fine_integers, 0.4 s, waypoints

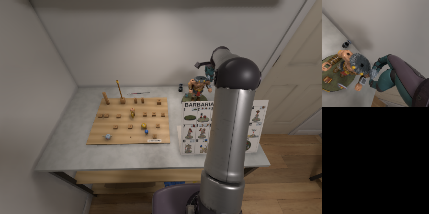R 727 -171 223, -1 -25 -97, 100 5 -3, 31, tips 15 24 124, 23 70 125, 7 68 125, -10 43 56, -22 42 51. Base. Camera 22 151 759, 66 -2 -75, -3 -100 0
72748,-17093,22306,20408,21465,-2890,3063,1459,2368,12419,2333,7039,12498,671,6823,12479,-1008,4265,5558,-2207,4204,5054,0,0,0

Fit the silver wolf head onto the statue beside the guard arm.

72705,-17078,21882,20409,21462,-2889,1620,1598,4374,11840,2192,5981,12228,593,6022,12200,-1063,4216,5604,-2150,4134,5102,-3,1,0
